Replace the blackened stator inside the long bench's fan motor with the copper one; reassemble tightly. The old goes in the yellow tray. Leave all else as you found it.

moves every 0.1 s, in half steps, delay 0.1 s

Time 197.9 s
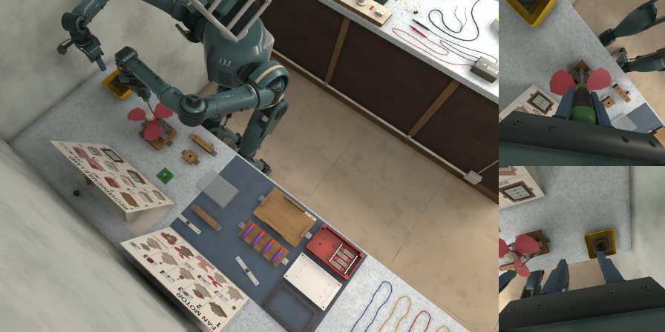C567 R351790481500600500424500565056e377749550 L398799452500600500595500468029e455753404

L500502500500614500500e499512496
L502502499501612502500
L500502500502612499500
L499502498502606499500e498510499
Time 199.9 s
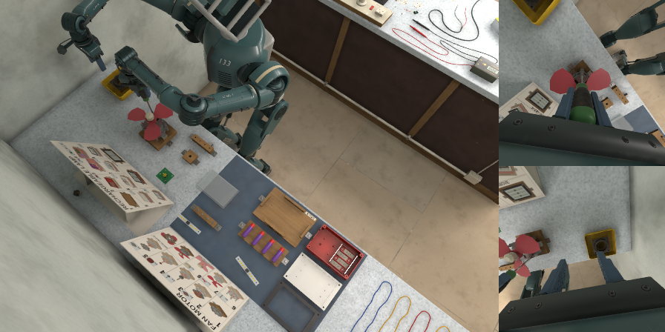C567 R351790481500600500424500565056e377749550 L398798452500600500599500515029e455751404

L500500500500378500500
L499498498500378500500
L498500499500378500500e504480507
L498500499500378500500
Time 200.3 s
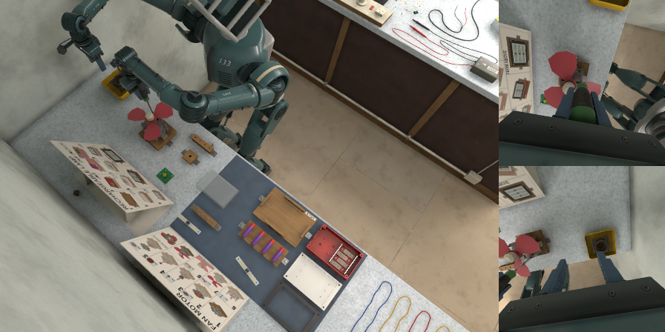C567 R351790481500600500424500565056e377749550 L397798452500600500550500587029e456747405

L499500498498378501500
L502500499498378501500e508476506
L502500499500378500500
L502498499500378500500e509472510
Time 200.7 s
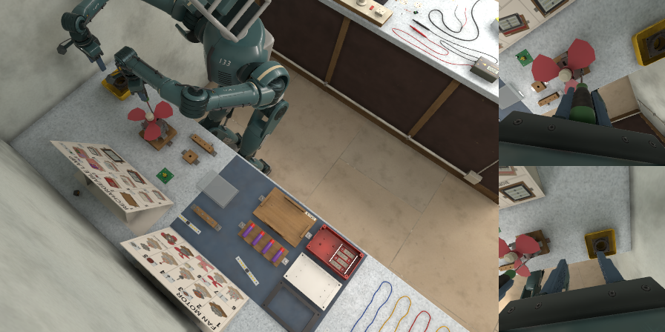C567 R351790481500600500424500565056e377749550 L398799451500600500464500593029e458742407

L501498498500378500500
L500498500499378502500
L500500500498378501500e510472514
L502500499500380500500
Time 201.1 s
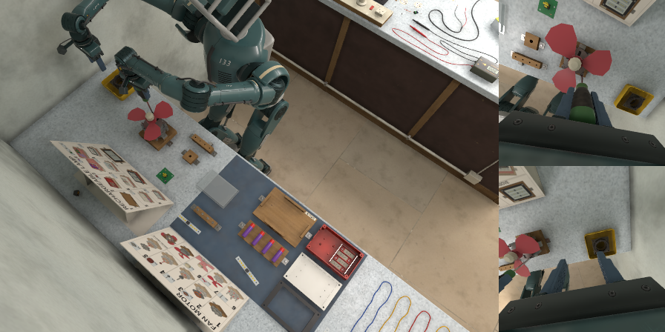C567 R351790481500600500424500565056e377749550 L398798451500600500405500530029e459736409

L502504499500400500500
L502508499500434500500
L500506500500508500500e501500502
L500504500500580500500e496514493
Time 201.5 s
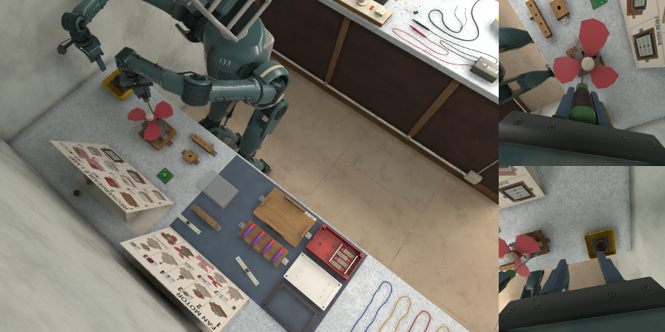C567 R351790481500600500424500565056e377749550 L398799451500600500401500488029e460734411

L498504501500614500500
L498504499500622500500
L498504499502624499500e492526486
L498504501502624499500
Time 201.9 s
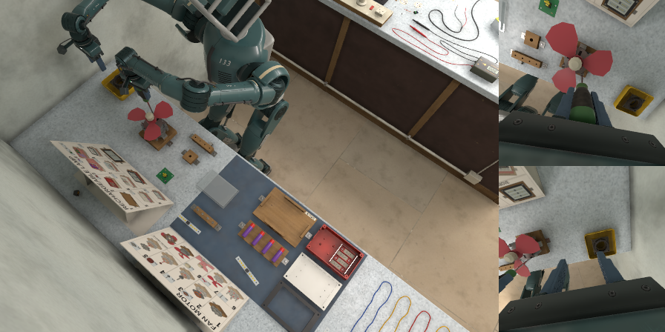C567 R351790481500600500424500565056e377749550 L398799451500600500425500567029e459739408

L498504501500624500500
L498504501500624500500e493526489
L498504501502622499500
L498504501502622499500
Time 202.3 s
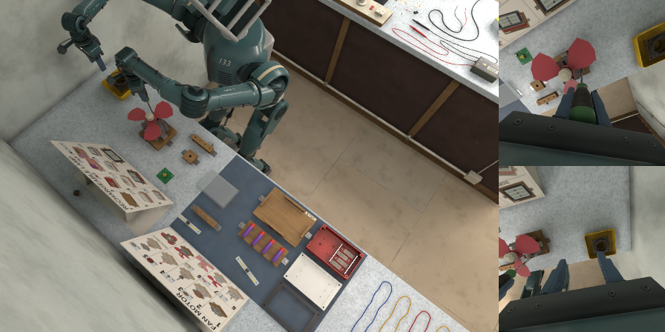C567 R351790481500600500424500565056e377749550 L398799451500600500504500600029e457745406

L500504500500624500500e494520493
L500504500500624500500
L500504500500624500500
L500504500502624499500e497520495
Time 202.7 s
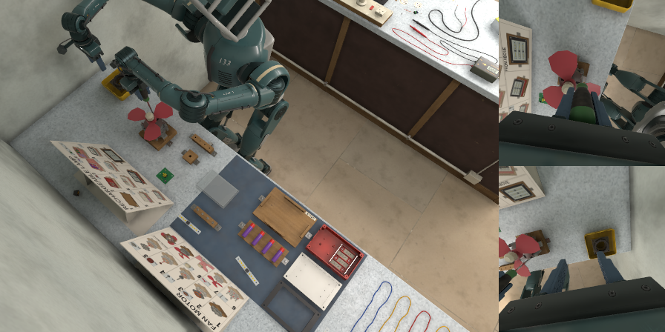C567 R351790481500600500424500565056e377749550 L398799452500600500580500560029e456749405

L500504500502622499500
L500504500500622500500
L500504500500624500500e498516494
L500504500502624499500
